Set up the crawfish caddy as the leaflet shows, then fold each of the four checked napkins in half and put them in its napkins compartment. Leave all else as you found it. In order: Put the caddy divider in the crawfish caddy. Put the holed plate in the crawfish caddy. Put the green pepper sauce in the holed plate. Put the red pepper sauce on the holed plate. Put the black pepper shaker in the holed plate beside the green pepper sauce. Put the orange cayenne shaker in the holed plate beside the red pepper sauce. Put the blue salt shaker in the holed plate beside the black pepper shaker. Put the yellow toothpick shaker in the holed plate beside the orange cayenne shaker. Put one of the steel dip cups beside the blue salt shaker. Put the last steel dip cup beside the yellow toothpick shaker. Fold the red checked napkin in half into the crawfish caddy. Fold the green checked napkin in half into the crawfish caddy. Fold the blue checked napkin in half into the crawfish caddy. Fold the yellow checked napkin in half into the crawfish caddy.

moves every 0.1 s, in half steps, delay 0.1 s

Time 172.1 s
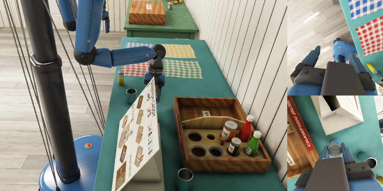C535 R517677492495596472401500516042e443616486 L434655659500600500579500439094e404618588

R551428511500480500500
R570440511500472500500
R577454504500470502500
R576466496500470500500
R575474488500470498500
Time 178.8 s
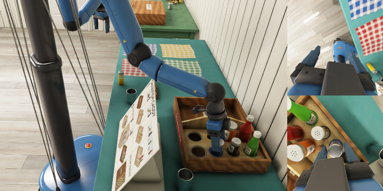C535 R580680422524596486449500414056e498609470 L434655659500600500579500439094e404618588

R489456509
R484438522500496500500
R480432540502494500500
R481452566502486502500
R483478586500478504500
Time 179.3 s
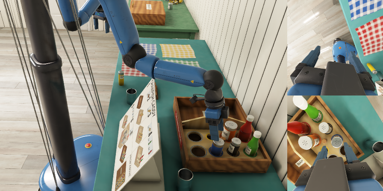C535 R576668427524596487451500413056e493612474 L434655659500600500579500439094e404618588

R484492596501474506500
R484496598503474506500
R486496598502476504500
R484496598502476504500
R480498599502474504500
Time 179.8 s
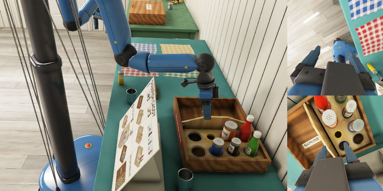C535 R572664453523597493472499404056e484616484 L434655659500600500579500439094e404618588

R474498595502474504500
R466500592502474504500
R462502591500472502500
R457502589500472502500
R455502585500472502500
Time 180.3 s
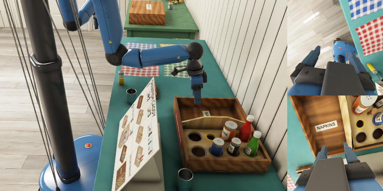C535 R564664480521598499498499400056e473618490 L434655659500600500579500439094e404618588

R453502586500472502500
R453502586502474504500
R453504586502474504500
R453504586500472502500
R447504582500472502500
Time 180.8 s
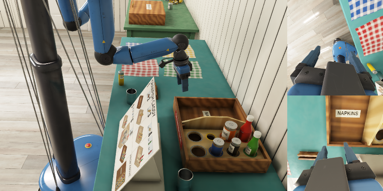C535 R551664504518598504524500403056e462619492 L434655659500600500579500439094e404618588

R440504577502472502500
R431508570502472502500
R424510561500472502500
R422508557500472502500
R419510555500472502500
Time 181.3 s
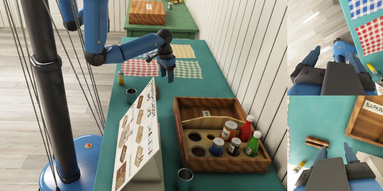C535 R533666524515599508549499413056e452618487 L434655659500600500579500439094e404618588

R419510555500472500500
R419510555500472502500
R419510555500474502500
R417510555502474502500
R417510555502472502500
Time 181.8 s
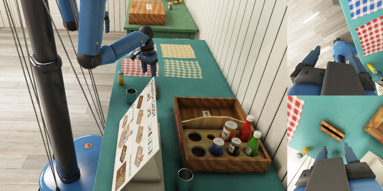C535 R511669540512599510570498429056e448616477 L434655659500600500579500439094e404618588

R419510553500472502500
R417510555500472502500
R417510555500472502500
R417510555500472504500
R421510555500474504500
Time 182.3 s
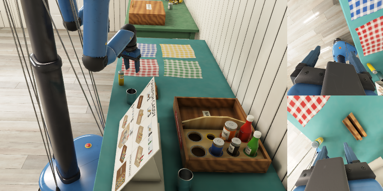C535 R488671555509599512587498450056e456616472 L434655659500600500579500439094e404618588

R436508545500480502500
R455504531500486502500
R476502517500492502500
hold
hold
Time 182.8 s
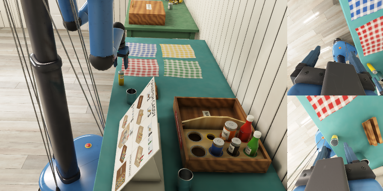C535 R473673565506599513594499466056e461618478 L434655659500600500579500439094e404618588

hold
hold
R500508502
R500518504
R500530504
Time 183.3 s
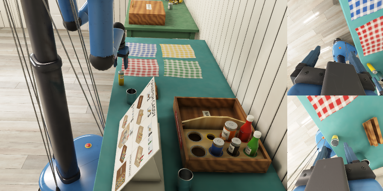C535 R473674565505599513594500466056e461618478 L434655659500600500579500439094e404618588

R500536504
R503540506
R503538506
R501530506
R500520504
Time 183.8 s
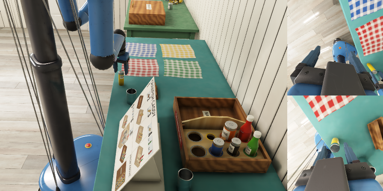C535 R473684566505599513594500466056e461618480 L434655659500600500579500439094e404618588

R500510500
hold
hold
R500500500
R500500500500500502460
R500500500500500502460
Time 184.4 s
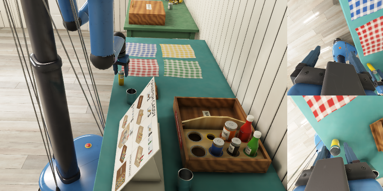C535 R473687567505599513594500466056e461618480 L434655659500600500579500439094e404618588

R500500500500498500460
hold
hold
R500498500500500500460
hold
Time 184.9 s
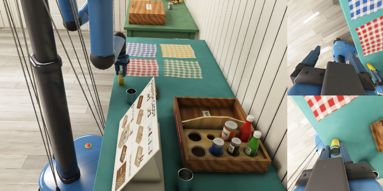C535 R473687567504599513594500466031e461618480 L434655659500600500579500439094e404618588

hold
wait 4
R498478500
R504456498500502500500
R525446491500508500500
R551446484500516500500
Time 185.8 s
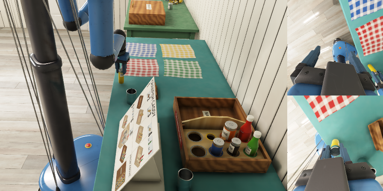C535 R473682567504599514594500466030e461618480 L434655659500600500579500439094e404618588

R574456478498524500500
R588468472498528498500
R594474472500530498500
R594474472500530498500
R593474470500528498500
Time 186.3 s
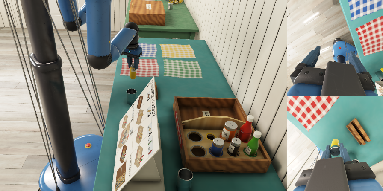C535 R494671560507599512584501446030e457618480 L434655659500600500579500439094e404618588

R593476468500530498500
R588478458498530498500
R585480449498528498500
R580484441500528498500
R578486437500530498500
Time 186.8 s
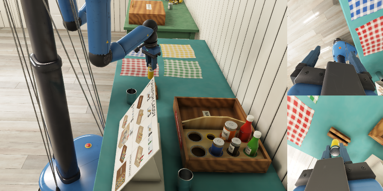C535 R518664550510599510566501425030e458618487 L434655659500600500579500439094e404618588

R578486435498530500500
R577486433498528500500
R578486435498528498500
R576486436498528498500
R578486435500528500500
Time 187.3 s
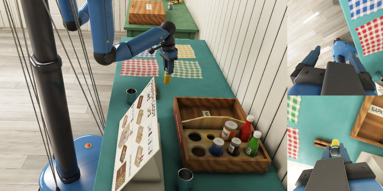C535 R540660532512599507543501410030e463619492 L434655659500600500579500439094e404618588

R578486435500528500500
R575486432498530498500
R571486428498530498500
R560490421500526500500
R547492414500524500500
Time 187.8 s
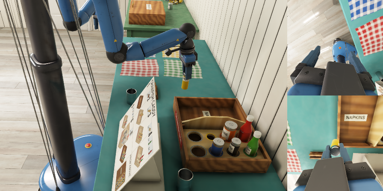C535 R560656513514599503517501401030e476618495 L434655659500600500579500439094e404618588

R538494409498526498500
R534496406498524498500
R534494404498524500500
R532496404498524500500
R530498406500524500500
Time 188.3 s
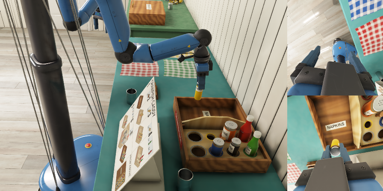C535 R571655487514599500493501400030e486616491 L434655659500600500579500439094e404618588

R526498405500522500500
R518500404498520500500
R512502402498520498500
R507504401500518498500
R506512405500516500500
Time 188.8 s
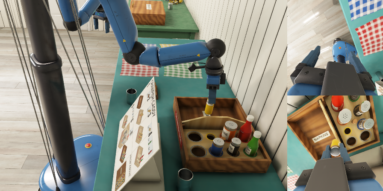C535 R578655460514599497473501404030e494613483 L434655659500600500579500439094e404618588

R504540429498514500500
R503566457498508500500
R500568482
R500552496
R500528502
